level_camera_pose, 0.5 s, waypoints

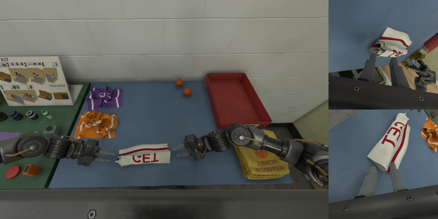R 62 650 211, -78 62 -3, -54 -66 52, 27. L -258 650 192, 78 63 2, 52 -66 54, 28. Base. Head 0 54. Camera 1510, 0 81 58, 100 0 0
R515662303422562497446434552027 L435662298578563502552434554028 B500500500 E500500

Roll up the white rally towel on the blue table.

R513663302419559498453433442052 L438664296580559502551433446049
